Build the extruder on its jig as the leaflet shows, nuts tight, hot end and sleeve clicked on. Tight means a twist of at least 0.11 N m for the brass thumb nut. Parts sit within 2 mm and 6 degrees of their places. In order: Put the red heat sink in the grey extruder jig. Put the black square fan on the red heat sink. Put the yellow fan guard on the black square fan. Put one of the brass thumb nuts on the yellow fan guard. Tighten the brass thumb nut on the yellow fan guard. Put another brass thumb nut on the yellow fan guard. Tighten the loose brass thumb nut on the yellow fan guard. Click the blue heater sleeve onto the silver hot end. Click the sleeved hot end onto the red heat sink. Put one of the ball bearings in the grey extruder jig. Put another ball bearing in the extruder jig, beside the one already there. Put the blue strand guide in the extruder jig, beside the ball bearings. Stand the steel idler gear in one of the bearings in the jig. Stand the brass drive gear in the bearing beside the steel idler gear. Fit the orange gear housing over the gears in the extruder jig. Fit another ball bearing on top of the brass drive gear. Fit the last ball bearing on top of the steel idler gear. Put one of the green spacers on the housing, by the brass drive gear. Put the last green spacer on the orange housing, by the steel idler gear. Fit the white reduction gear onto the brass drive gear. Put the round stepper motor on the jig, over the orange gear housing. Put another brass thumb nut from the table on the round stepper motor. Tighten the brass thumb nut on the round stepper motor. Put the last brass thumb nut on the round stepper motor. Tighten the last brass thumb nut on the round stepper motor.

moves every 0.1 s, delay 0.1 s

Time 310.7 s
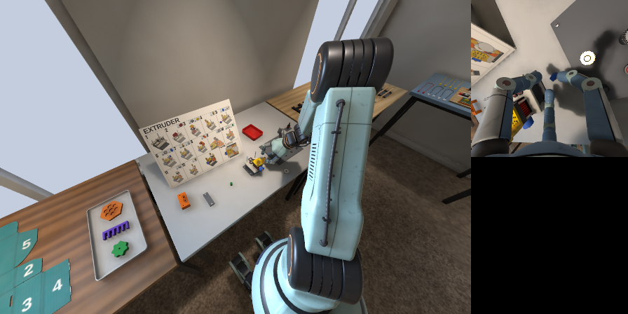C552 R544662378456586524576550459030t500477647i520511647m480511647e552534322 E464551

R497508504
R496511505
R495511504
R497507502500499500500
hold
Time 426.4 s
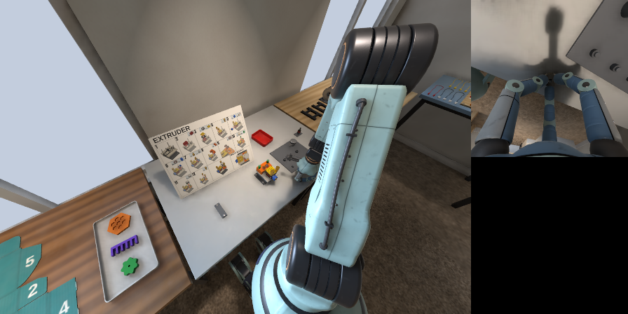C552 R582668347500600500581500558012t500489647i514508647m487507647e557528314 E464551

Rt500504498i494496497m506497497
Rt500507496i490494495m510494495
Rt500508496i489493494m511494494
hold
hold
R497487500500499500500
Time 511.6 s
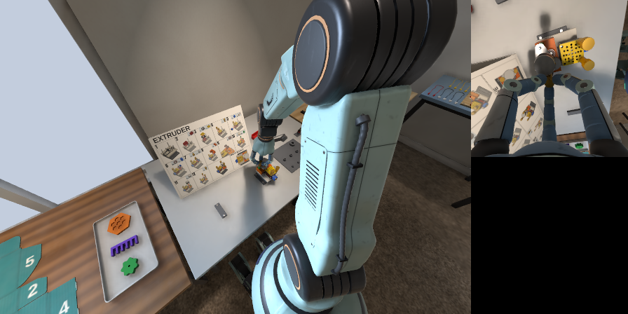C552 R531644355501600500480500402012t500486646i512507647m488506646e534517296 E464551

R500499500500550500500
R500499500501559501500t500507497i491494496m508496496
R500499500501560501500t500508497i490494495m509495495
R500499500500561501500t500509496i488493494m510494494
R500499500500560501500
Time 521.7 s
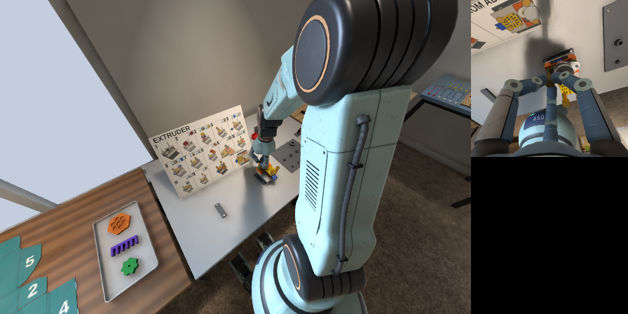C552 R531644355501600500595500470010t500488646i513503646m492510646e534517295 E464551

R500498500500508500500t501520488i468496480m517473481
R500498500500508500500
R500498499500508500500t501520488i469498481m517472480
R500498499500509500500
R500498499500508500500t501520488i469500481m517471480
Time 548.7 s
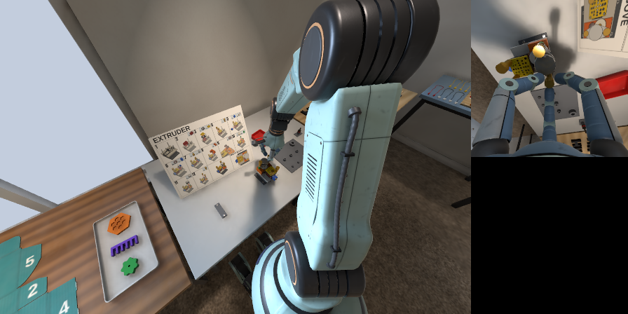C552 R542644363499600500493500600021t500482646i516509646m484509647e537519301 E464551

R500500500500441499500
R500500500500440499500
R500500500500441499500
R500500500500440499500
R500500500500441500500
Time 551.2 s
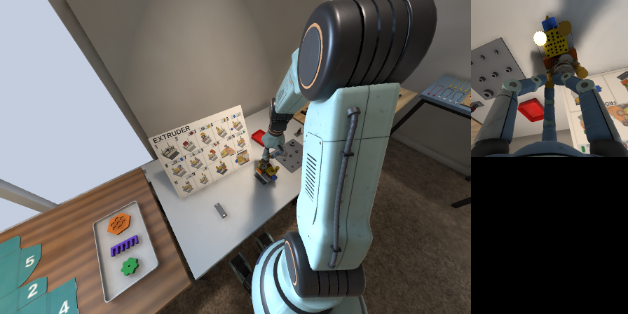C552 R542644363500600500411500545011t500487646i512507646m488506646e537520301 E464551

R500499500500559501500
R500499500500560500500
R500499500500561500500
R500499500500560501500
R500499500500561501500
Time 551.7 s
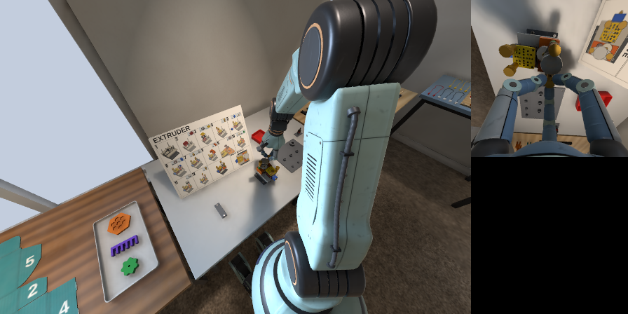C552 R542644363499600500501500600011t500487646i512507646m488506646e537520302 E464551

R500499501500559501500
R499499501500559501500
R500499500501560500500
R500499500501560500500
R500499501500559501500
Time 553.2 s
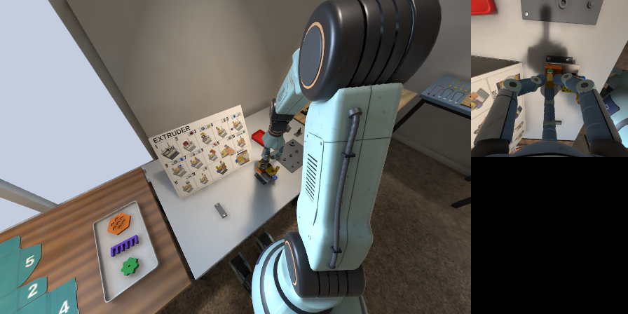C552 R542644363500600502519501402013t500486646i513508647m487507647e537519301 E464551

R500499500500451499500t500497500
R500500500500442499500
R500501500500441500500
R500500500500441500500t500499500m499501500
R501500500500441499500i501500500
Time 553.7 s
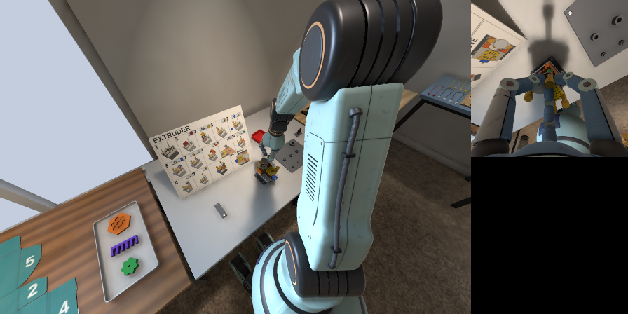C552 R542644363499600502593501464018t500483646i515509646m485508646e537519301 E464551

R501500500500440499500
R500500500500441499500t500499500m500501500
R500500500500440499500m500501500
R500500500500441499500
R500500500500440500500
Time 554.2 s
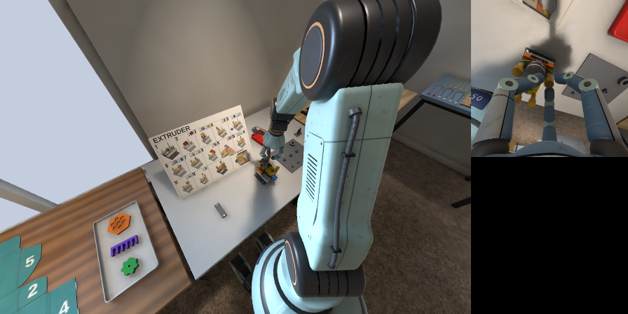C552 R542644363499600501573500568020t500482646i516509646m484509646e537519301 E464551

R500500500499441500500
R500500500500441499500
R500500500500440499500
R500500500500440499500
R500500500500441499500
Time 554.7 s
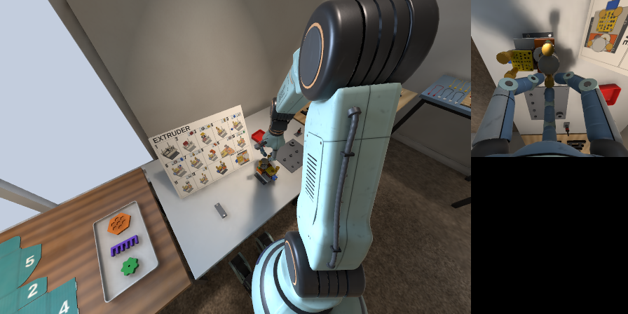C552 R542644363500600500472500596020t500482646i516509646m484509646e537520302 E464551

R500500500500440499500
R499500500500440499500
R499500500500440500500
R500500500500441500500
R501500500500440499500
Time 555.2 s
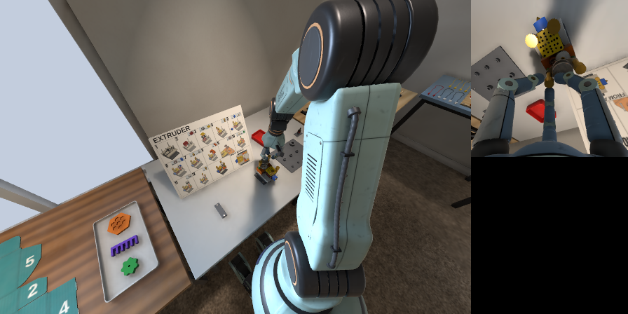C552 R542644363500600500404500528020t500482646i516509646m484509646e537519301 E464551

R500500500500440499500
R499500500500441499500
R500500500500442499500t500504500i496498500m504498500
R500500500500442499500
R500500500500445499500i496498500m504497500
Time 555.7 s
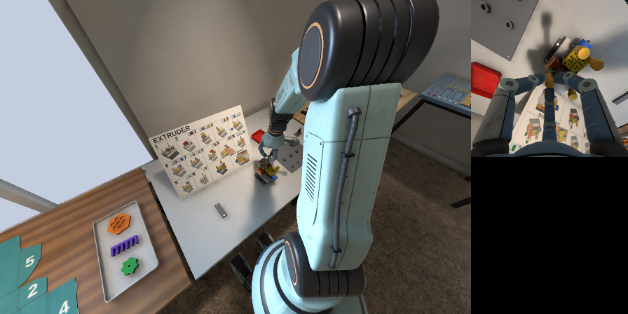C552 R542644363501600501441501419016t500484646i514508647m486508647e537519301 E464551

R500500500500465500500t500504501i500499500m504497500
Rt500501500i498498499m502499499
Rt500504498i493495496m506497496
Rt500505496i491494495m508496495
R500500500500504500500t500505497i492495496
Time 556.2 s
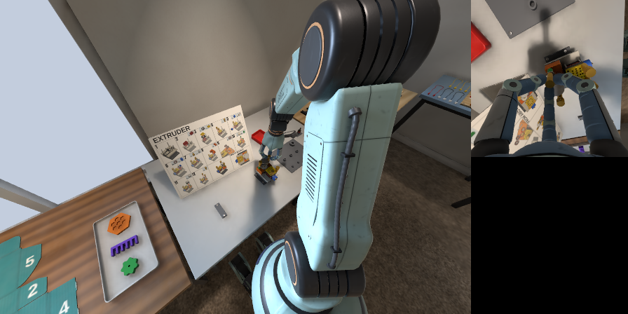C552 R542644363500600501469501405012t500486646i512507646m488506646e537519301 E464551

R500500500500523500500
R500499500500544500500t500504498
R500499500500553500500t500505498i492496496
R500500500500556501500t500506497i491496495m509496495
R500500500500556501500t500507497i489495495m510495495
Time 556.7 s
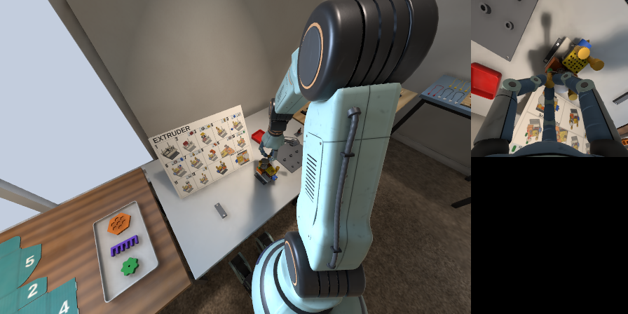C552 R542644363501600500413501451012t500486646i512507646m488506646e537519301 E464551

R500499500500556500500
R500499500500556500500i489495495
R500499500500556501500
R500499500500556501500i489495494
R500500500500556501500
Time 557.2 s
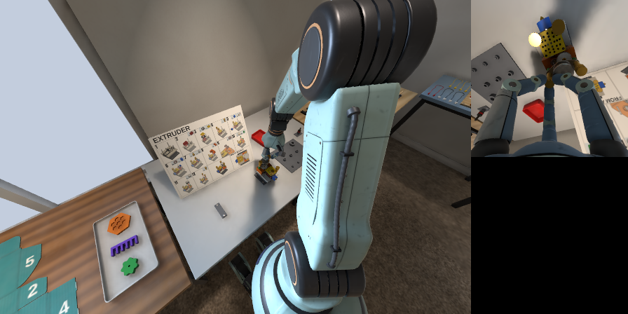C552 R542644363500600499415500552011t500486646i512507646m488506646e537520302 E464551

R500500500500555500500
R500499500500555500500
R500499500500555501500
R500499500500556501500
R500499500500556501500
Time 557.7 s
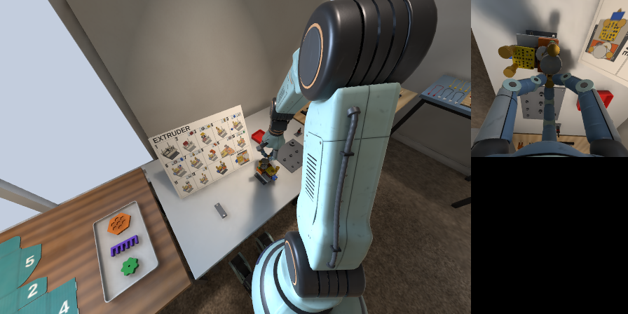C552 R542644363499600499500501600011t500486646i512507646m488506646e537520302 E464551

R500499500500556500500
R500499500500555500500
R500499500501555501500
R500499500501556501500
R500499501500556500500
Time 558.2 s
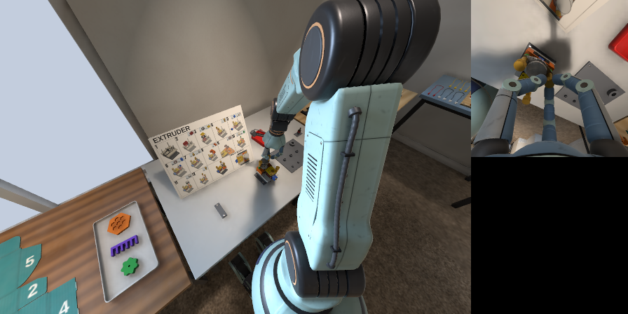C552 R542644363499600501587501550011t500486646i512507646m488506646e537519301 E464551

R500499501500556500500
R500499500500556501500
R500499500500555501500
R500499501500555501500
R500499501500555500500
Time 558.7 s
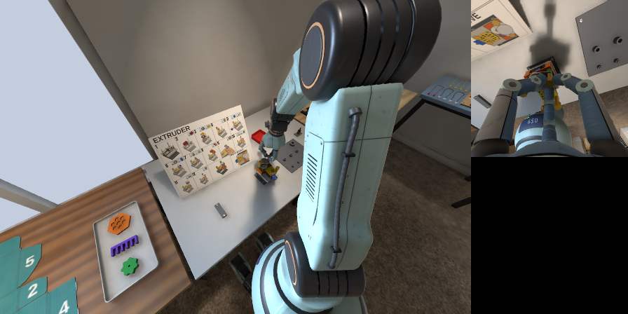C552 R542644363499600501586501450011t500486646i511507646m488506646e537519301 E464551

R500499500500555500500
R500499500500555500500
R500499500500552500500t500505497i492496496m508496496
R500499500500530500500t500502499i497499499m503499499
R500499500500503500500t500499500i501501500m499501500
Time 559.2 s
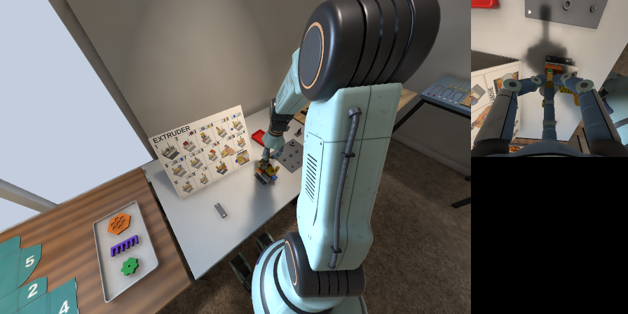C552 R542644363500600501518501402012t500486646i512507646m488506646e537519301 E464551

R500499500500473500500t500497500i503502500m497502500
R500500500500452500500t500497500
R500500500500442500500
R500500500500441499500m499501500
R500500500500441499500i501500500
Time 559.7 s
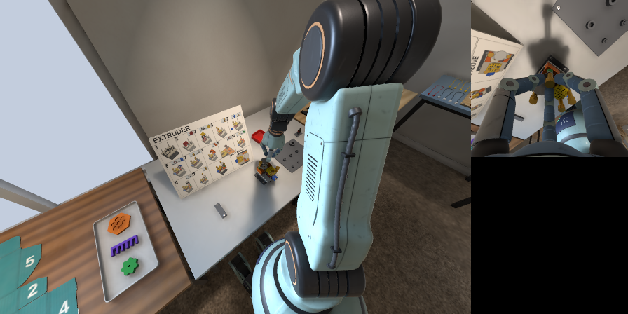C552 R542644363500600501583501445019t500483646i515509647m485508647e537519301 E464551

R500500500500441500500t500499500i501500500
R501500500500440500500
R501500500500440499500
R500500500500440499500t500499501
R500500500500440500500
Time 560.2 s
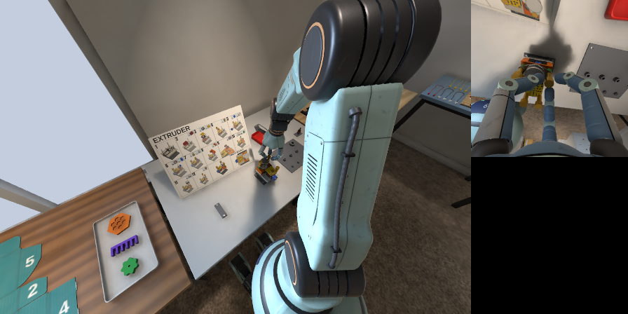C552 R542644363499600501587500550020t500482646i516509647m484509647e537519301 E464551

R500500500500440500500
R500500500500441499500
R500500500500441499500
R500500500500440499500
R500500500500440500500
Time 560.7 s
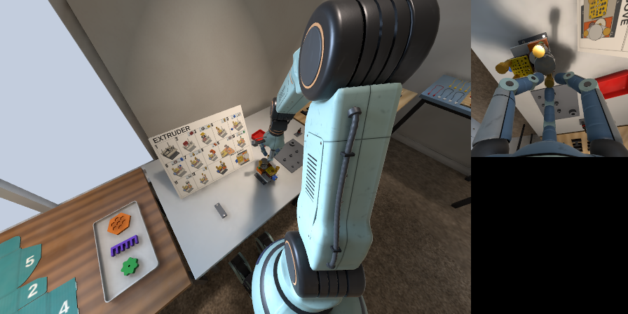C552 R542644363500600500493500600021t500481647i516509647m484509647e537519301 E464551

R500500500500441500500
R500500500500442499500
R500500500500440499500
R499500500500441499500
R500500500500440499500
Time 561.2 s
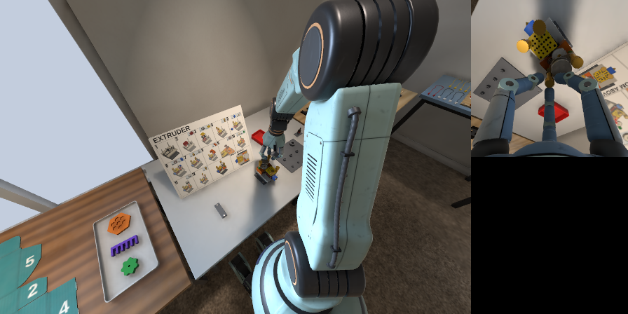C552 R542644363500600500408500538021t500481647i516509647m484509647e537519301 E464551

R500500500500441499500
R500500500500441499500
R500500500500440499500
R500500500500441499500t500506500i496497500m504498500
R500500500500440499500
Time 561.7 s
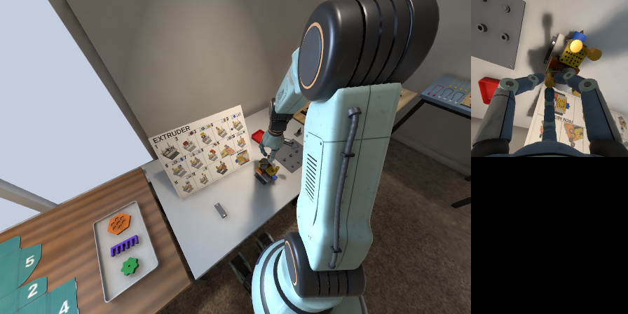C552 R542644363501600501418501443021t500481647i516509647m485509647e537519301 E464551

R500500500500445500500t500506500i496497500m504498500
R500500500500464500500t500502499i499499499m501500499
Rt500504498i495497497m505497497
R500500500500498500500t500507496i491494495m510495495
Rt500509496i488493494m512494494
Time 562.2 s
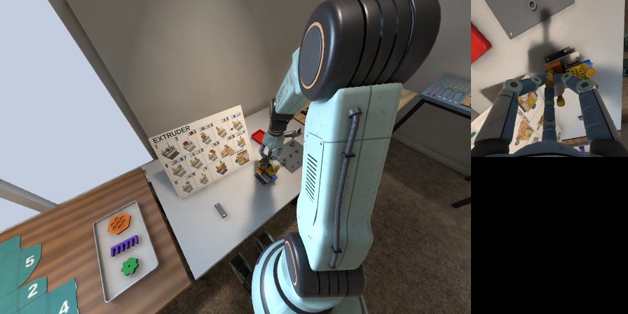C552 R542644363501600501469501405012t500487647i512507646m487507646e537519301 E464551

Rt500509496
R500500500500504500500
R500500500500523500500t500508496i490494494
R500500500500544500500
R500500500500554501500
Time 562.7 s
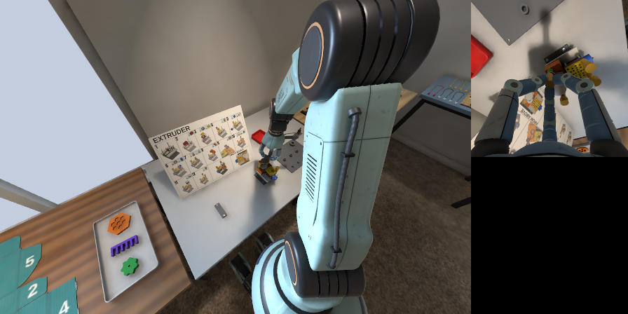C552 R542644363501600501439501421011t500487646i512507646m488507646e537519301 E464551

R500499500500555501500
R500499500500555501500
R499500500500556500500
R499500500500557500500
R500499500500556501500
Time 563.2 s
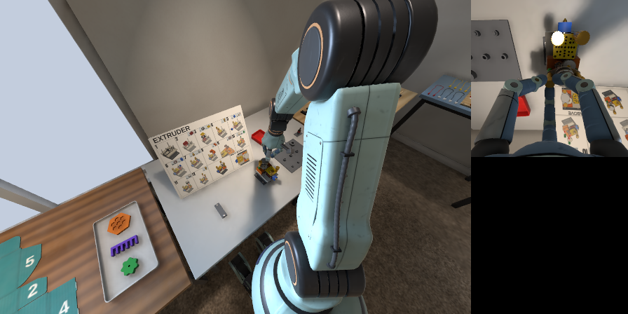C552 R542644363501600500400501502011t500487647i512506646m488507646e537520301 E464551

R500499500500556501500
R500500500500557501500
R500499501500556501500i488496494m510494495
R500499501500556501500
R499500501500556501500
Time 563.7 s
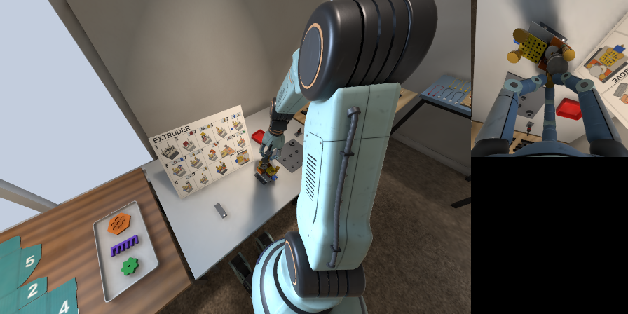C552 R542644363499600499461500592011t500487647i512506646m488507646e537520302 E464551

R500499501500555500500
R500499501500555500500
R500500501500556501500
R500499501501556501500
R500499501500557500500
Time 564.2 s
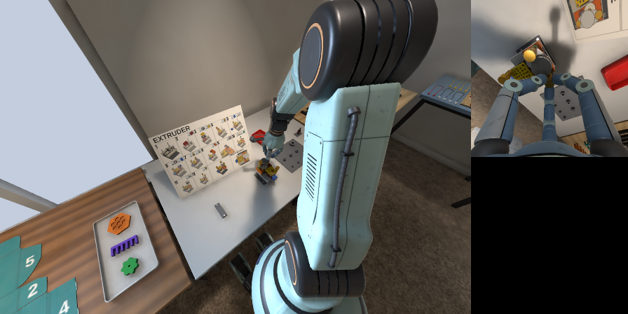C552 R542644363499600500550501586011t500487647i512507646m488506646e537520302 E464551

R500500501500557500500
R500499501501555501500
R500499500501555501500
R500500500500556501500
R500499500500556500500
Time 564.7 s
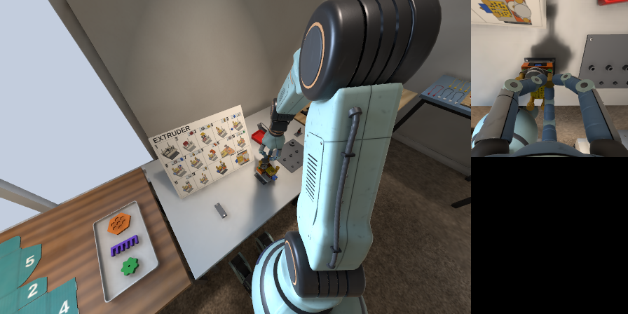C552 R542644363499600501599501488011t500487646i512507646m488507647e537519301 E464551

R500499500500555500500
R500499500500556500500
R500499500500556501500
R500499500500555501500
R500499500500551500500t500506497i492496496m508495495
